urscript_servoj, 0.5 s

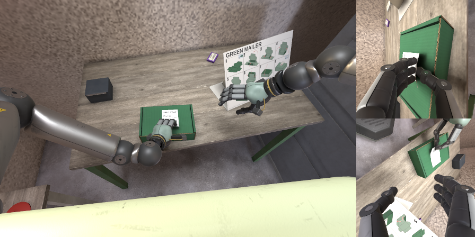R joints 97 77 -111 119 -45 11 64, 480 -254 1019, 22 54 -81, 30 75 58, 80, tips 0 -49 145, 23 48 147, 0 48 147, -23 48 146. L joints 73 25 -132 119 27 -69 100, 473 -7 907, 73 -30 -62, -64 2 -77, 0, tips 0 9 145, 23 -6 146, 0 -6 147, -23 -6 146. Torso joints 829. Base. Head -6 58. Camera 123 -9 1540, 52 -5 -85, -10 -99 0
servoj([1.6939, 1.3480, -1.9458, 2.0723, -0.7798, 0.1859, 1.1155]) # right
rq_move(94) # right
set_thumb([0.000, -0.049, 0.145]) # right
set_index([0.023, 0.048, 0.147]) # right
set_middle([0.000, 0.048, 0.147]) # right
set_ring([-0.023, 0.048, 0.146]) # right
servoj([1.2717, 0.4373, -2.3102, 2.0768, 0.4693, -1.2099, 1.7511]) # left
rq_move(255) # left
set_thumb([0.000, 0.009, 0.145]) # left
set_index([0.023, -0.006, 0.146]) # left
set_middle([0.000, -0.006, 0.147]) # left
set_ring([-0.023, -0.006, 0.146]) # left
set_torso([0.829])
set_base([0.000, 0.000, 0.0000])
set_head([-0.1000, 1.0178])

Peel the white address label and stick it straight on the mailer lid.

servoj([1.6932, 1.3475, -1.9463, 2.0691, -0.7790, 0.1881, 1.1136]) # right
rq_move(93) # right
servoj([0.8639, 0.5983, -1.5142, 2.0618, -0.5583, -1.0896, 2.0843]) # left
set_thumb([0.000, 0.010, 0.145]) # left
set_index([0.023, -0.007, 0.146]) # left
set_middle([0.000, -0.007, 0.147]) # left
set_head([-0.1029, 1.0180])
